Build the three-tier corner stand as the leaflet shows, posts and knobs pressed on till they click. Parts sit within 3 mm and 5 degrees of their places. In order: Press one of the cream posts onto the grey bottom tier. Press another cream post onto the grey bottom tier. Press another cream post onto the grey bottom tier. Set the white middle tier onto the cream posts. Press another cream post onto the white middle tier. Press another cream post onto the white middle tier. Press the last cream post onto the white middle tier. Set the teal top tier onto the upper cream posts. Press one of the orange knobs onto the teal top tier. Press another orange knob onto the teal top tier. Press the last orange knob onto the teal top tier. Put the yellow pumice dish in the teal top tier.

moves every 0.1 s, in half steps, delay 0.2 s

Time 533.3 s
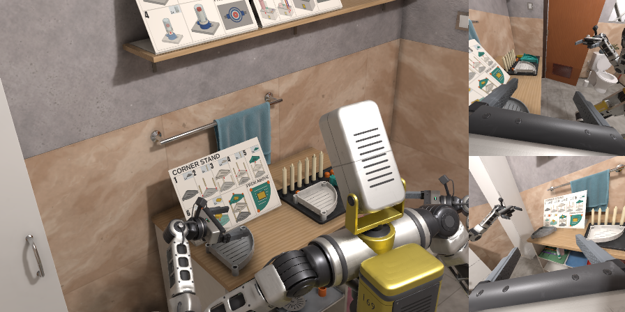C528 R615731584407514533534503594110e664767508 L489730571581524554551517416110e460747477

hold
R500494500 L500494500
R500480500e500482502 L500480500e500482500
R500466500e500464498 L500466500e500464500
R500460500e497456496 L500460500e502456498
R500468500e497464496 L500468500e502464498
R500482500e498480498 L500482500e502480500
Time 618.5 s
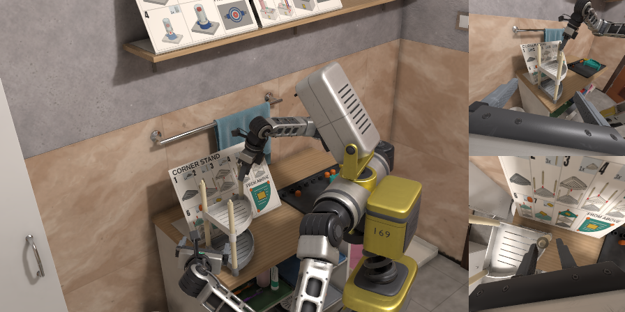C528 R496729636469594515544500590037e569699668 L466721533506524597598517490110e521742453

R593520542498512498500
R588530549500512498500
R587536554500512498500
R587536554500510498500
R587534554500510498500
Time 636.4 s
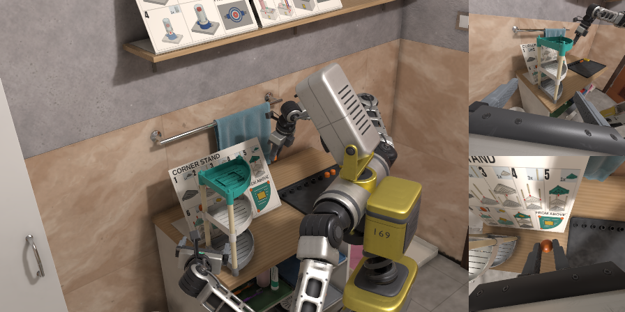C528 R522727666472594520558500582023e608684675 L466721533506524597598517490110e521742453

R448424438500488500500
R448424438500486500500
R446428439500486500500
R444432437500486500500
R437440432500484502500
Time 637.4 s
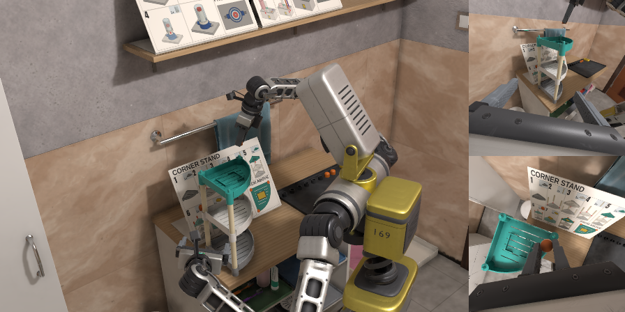C528 R490693630468594511534500594023e571662658 L466722533505524597598517490110e521742453

R419532443500486502500
R426540450500486502500
R445538465500490502500
R466528478500494500500
R482512491
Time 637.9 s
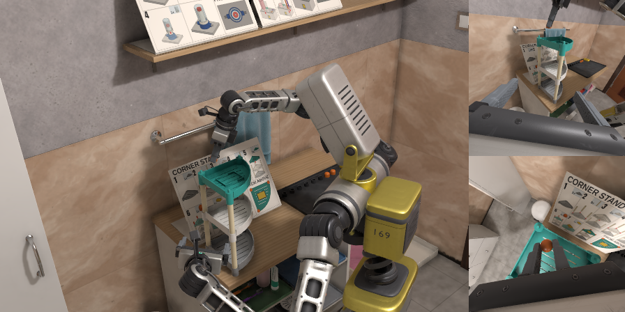C528 R469700614466594507520500598023e551665643 L466721533505524597598517490110e521742453

hold
R500500502
hold
hold
hold
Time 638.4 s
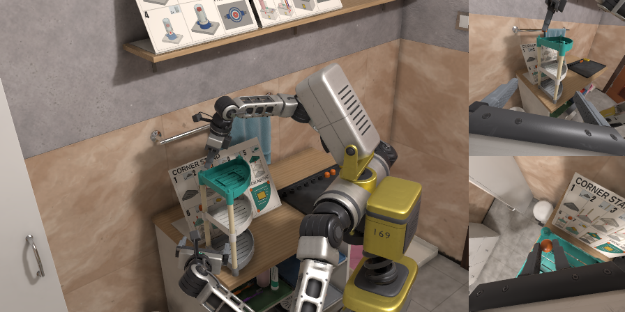C528 R466702612466594507518500598023e548667640 L466721533506524597598517490110e521742453

R490502502
R478502504
R474504505
R476504504
R483504505
R489506504
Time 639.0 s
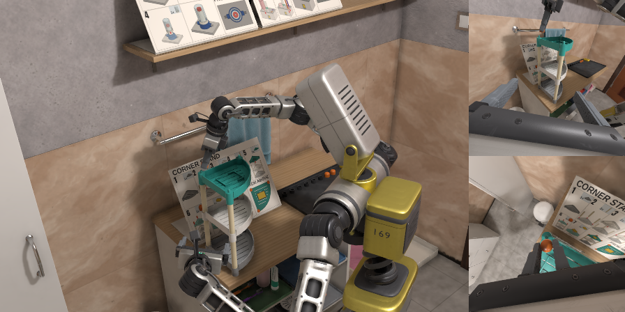C528 R462703613466594507518500598023e545668637 L466721533505524597598517490110e521742453

R494510501
R498516498
R500522498
R500524500
R500524502
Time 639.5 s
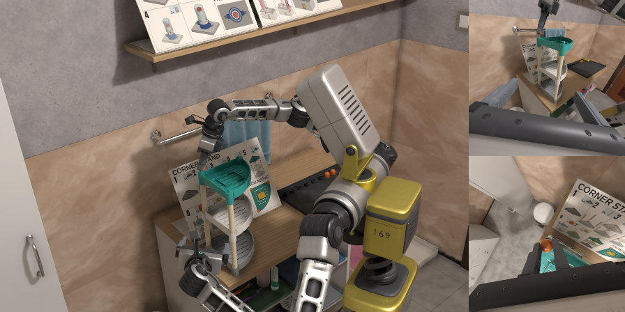C528 R460705613466594507518500598023e544670635 L466721533506524597598517490110e521742453

R500526502
R500530502
R498538502
R498540500
hold
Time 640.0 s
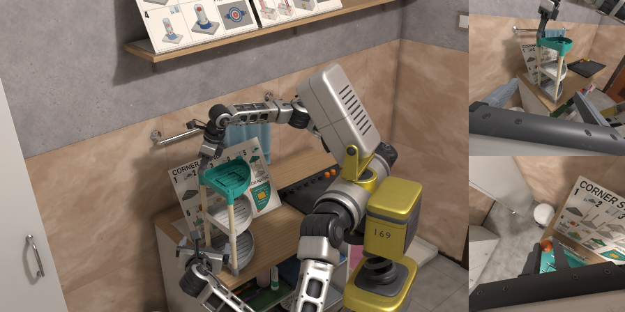C528 R459709613464593507518500598023e544671638 L466721533505524597598518490110e521742453

hold
R500518502
R502504502
R502502500
R502500500500500498515
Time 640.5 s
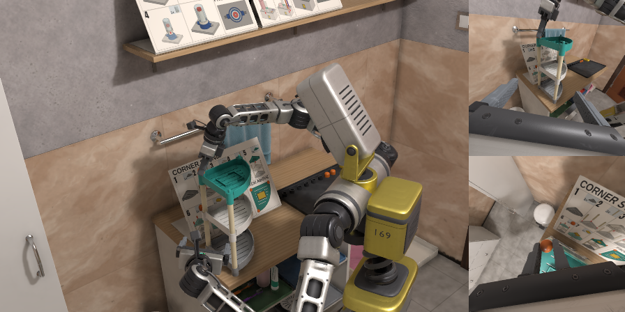C528 R459710613464593507518500598023e544671638 L466722533505524597598517490110e521742453

hold
hold
hold
R500498500
R506482499500504500500
R518462499500510500500
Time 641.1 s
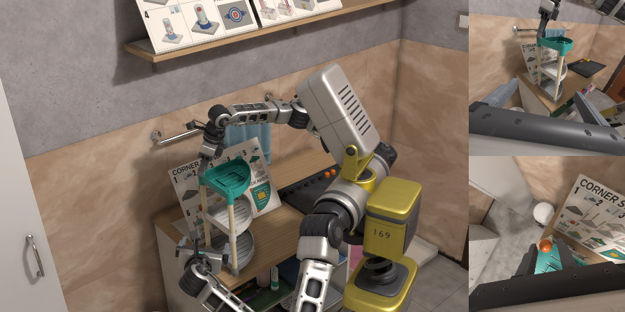C528 R460710613466594506518500598038e544671638 L466721533506524597598517490110e521742453

R540444505500518500500
R562438515500524500500
R580454528500526500500
R594476536500526500500
R599490543500526498500
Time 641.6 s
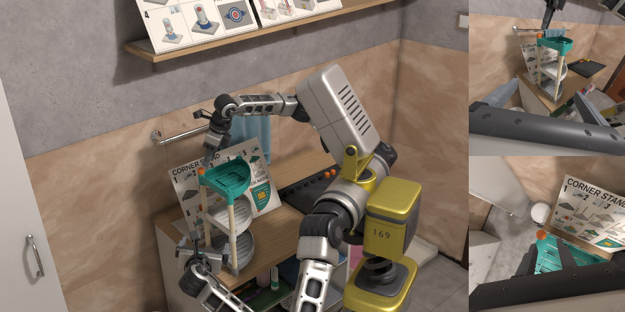C528 R468699615467594511530500595038e549665640 L466721533506524597598517490110e521742453

R600496547500526498500e575484556
R596506550500526498500e579490553
R593514554500528498500
R588526561500528498500
R583534566500526498500
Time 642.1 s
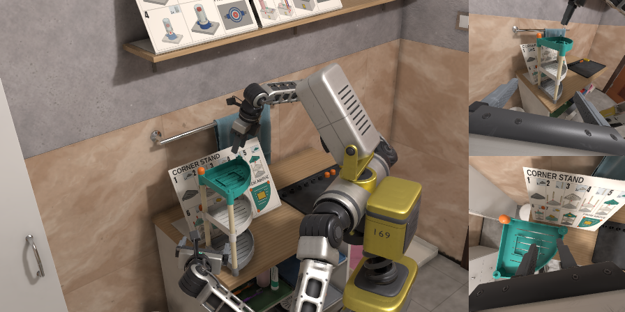C528 R493696626470594518552500585038e568660655 L466721533506524597598517490110e521742453

R576542570500526500500
R568548571500526500500
R561554570500526498500
R559558571500526498500
R558558573500526500500e569536522
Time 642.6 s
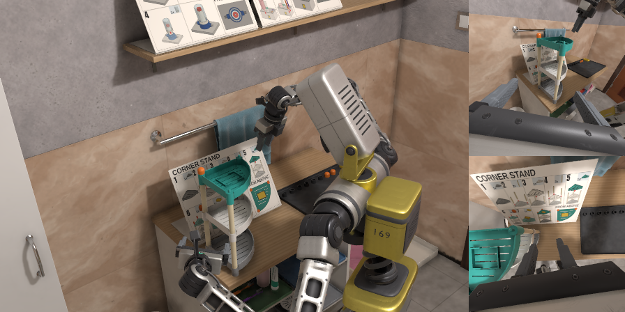C528 R515705644475594525572501570038e589666668 L466721533506524597598517490110e521742453

R560556573500524500500
R559554571502524498500
R559558571502526498500
R558556573500526500500
R560556573500524500500
